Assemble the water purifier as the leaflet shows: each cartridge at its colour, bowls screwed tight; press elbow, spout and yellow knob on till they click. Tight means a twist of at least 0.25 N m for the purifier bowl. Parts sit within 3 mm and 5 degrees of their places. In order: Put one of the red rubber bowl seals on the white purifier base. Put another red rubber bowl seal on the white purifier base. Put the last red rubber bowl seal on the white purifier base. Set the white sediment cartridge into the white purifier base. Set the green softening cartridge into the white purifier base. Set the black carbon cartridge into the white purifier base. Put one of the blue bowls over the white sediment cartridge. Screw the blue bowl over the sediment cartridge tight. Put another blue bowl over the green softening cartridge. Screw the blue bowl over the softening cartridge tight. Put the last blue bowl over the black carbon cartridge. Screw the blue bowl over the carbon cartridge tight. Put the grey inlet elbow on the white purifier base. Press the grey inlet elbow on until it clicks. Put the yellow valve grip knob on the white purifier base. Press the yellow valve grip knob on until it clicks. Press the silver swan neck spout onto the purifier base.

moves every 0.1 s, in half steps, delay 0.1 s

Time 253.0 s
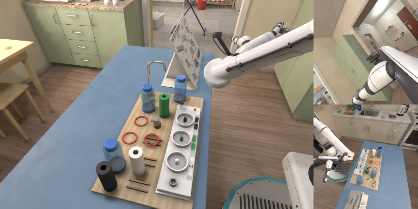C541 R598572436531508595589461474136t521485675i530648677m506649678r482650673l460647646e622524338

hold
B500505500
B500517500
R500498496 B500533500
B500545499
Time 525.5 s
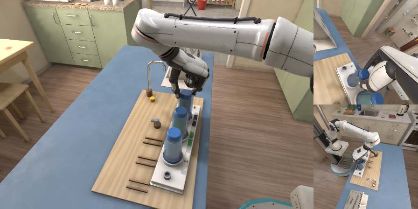C541 R527609389500600500592500539024t521535676i521598679m509564588r487561580l468559572e589540318

R501498498501432503500t500495500i501507499m500499508r499496504l502498505
R501496498502428501500t500497500m500499508r499497509l502496507
R501496498502426501500i500502499m500500508r500500506l501499504
R502496497502418501500i500499500m500500508r500500503l501497504
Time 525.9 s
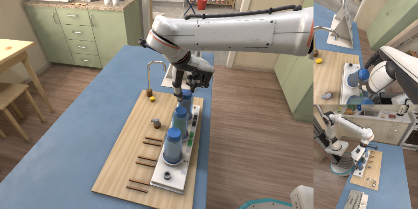C541 R527609389501600499560500580032t521530676i522604678m509563596r486558586l469556578e603529309

R504496498502412504500m500499507r500500503l501498504
R504494498502410504500m500500503
R504494498502408504500m500500502r500500503l500500502
R503496499502418504500m500500502r500500503l500501502
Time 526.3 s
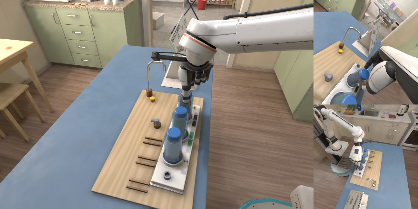C541 R527609388502600499497501600031t521530676i522603678m509562603r486558590l470554582e620522301

R503496499502432504500
R503496499501442503500r500499502
R503496499500446504500
R503496502500450504500l500500501
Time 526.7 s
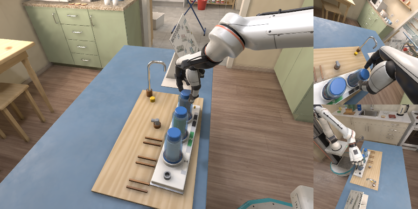C541 R527609388502600500448501585031t521530676i522603678m509562605r486557593l470555584e627521299

R503496502501454503500
R502498501501456503500
R502498501499456502500l501500500
R502498501499454502500
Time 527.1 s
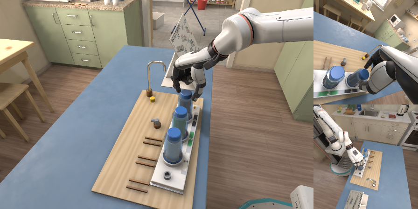C541 R527609388501600501422500562031t521530676i522603678m509562605r486557594l469555585e628521301

R503498499499452502500
R503500499499452502500
R500498500499448502500
R500498500497442501500
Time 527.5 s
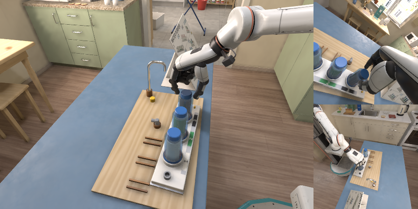C541 R527609389501600501405500530031t521530676i522603678m509562605r486557594l470555585e625522306

R500498500497438501500
R502500501497430501500
R502500501498422499500
R500500500498420499500
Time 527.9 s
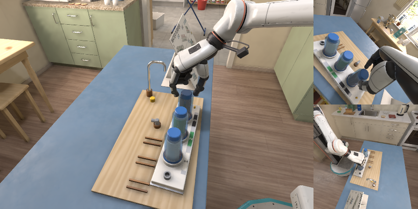C541 R527608389500600501402500480031t521530676i522603678m509562605r486557594l470555585e618527319

R501500498497426498500
R501500498497452498500
R501500498497480498500
R503498499
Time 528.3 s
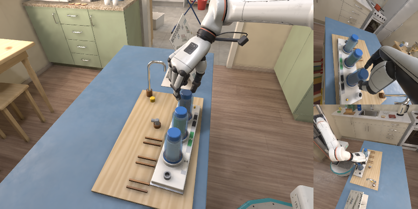C541 R527609389499600501420500439031t521530676i522603678m509562605r486557594l470555585e611534329

hold
Rt500501500i500499500
Rt500505500i500496500
hold
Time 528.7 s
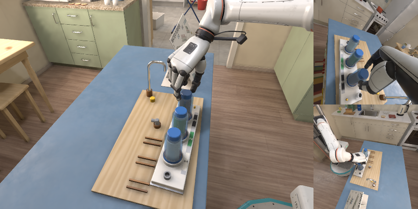C541 R527609389500600500421500439030t521531676i522603678m509562605r486557594l470555585e610534329

Rt500504500i500496500
Rt500503500i500496500
Rt500503500i500496500
Rt500503500i499496500
Rt500501500i500499500
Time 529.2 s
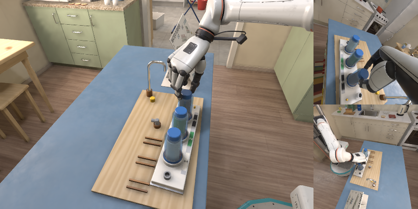C541 R527609389500600500421500439022t521537677i522597678m509562605r486557594l470555585e610534329

Rt501508498i501491498m500500498r500500498l500501498
R501498498t501516496i502484496m500499495r500500496l501500496
R501498498500502500500t502520495i503480495r500500496l501501496
R501498498500526500500i502481495m500500495r500500496l501501496
R501498498499556502500t502521495i502480495m500500495r500500496l501501496
R502498497501574503500m500500496r500501496
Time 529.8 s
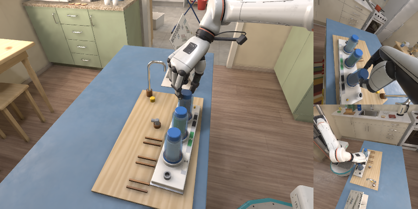C541 R527609389501600499413500451019t522538676i522595678m509562598r486557588l470557579e614531325

R502498497502580501500m500500496r500501496l500501497
R502498497502578501500m500500496r499501496l500501497
R502496497503570502500m500500496r499501496l500501497
R502496497503564502500m500501497l500501497
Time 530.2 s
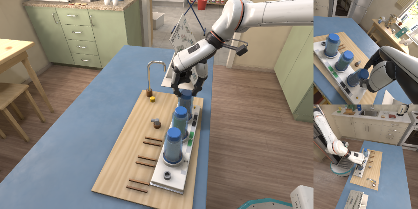C541 R527609389501600498400501507019t521538676i522595678m509561593r486558583l470558575e623523310

R501498498503558502500m500502498r500502498l500501498
R499498497503552502500
R499498497503548499500m500501498r500502499
R499498497503546499500
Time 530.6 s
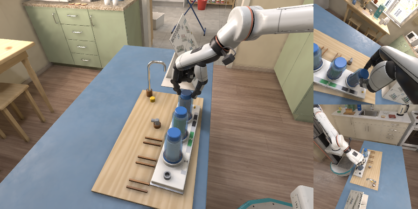C541 R527609389500600499412500548020t521538676i521595678m509563590r486559580l469559573e627521302

R499498497503544499500
R499498497502546501500
R499498497502546501500
R499496497503546499500
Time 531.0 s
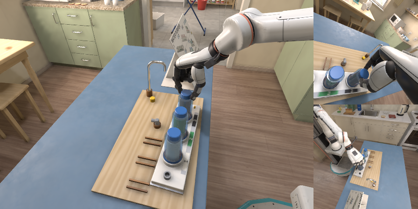C541 R527609389499600499434500575020t520538676i521595678m509564589r486560580l469559573e628520299

R499498497501550498500
R498498499501556498500
R498496499501558498500
R498496499501546498500
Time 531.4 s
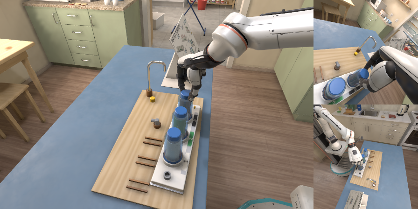C541 R527609389499600499468500595020t520538676i521595678m509564589r486560580l469559573e624521300

hold
R498496499501504498500
hold
hold
